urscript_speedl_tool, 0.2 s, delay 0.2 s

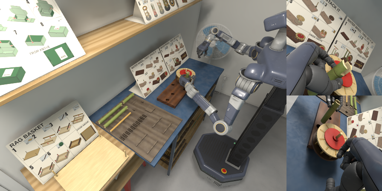R 517 767 1343, 0 100 0, -79 0 -61, 30, tips 16 15 107, 16 78 107, 6 43 74, -10 40 66, -21 39 60. L 347 809 1118, 51 17 84, 85 0 -52, 12, tips 15 -29 124, 15 -66 125, 7 -45 63, -10 -43 56, -22 -42 51. Base. Camera 990, -2 67 74, 100 2 0

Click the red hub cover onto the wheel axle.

speedl(in_tool([0.000, 0.000, 0.000, 0.00, 0.00, 0.00]), a=5) # right
rq_move(174) # right
set_thumb([0.000, 0.000, 0.000]) # right
set_index([0.000, 0.000, 0.000]) # right
set_middle([0.000, 0.000, 0.000]) # right
set_ring([0.000, 0.000, 0.000]) # right
set_little([0.000, 0.000, 0.000]) # right
speedl(in_tool([-0.093, 0.001, 0.014, 0.03, -0.06, 0.03]), a=5) # left
rq_move(255) # left
set_thumb([0.000, 0.000, 0.000]) # left
set_index([0.000, 0.000, 0.000]) # left
set_middle([0.000, 0.000, 0.000]) # left
set_ring([0.000, 0.000, 0.000]) # left
set_little([0.000, 0.000, 0.000]) # left
set_base([0.000, 0.000, 0.00])
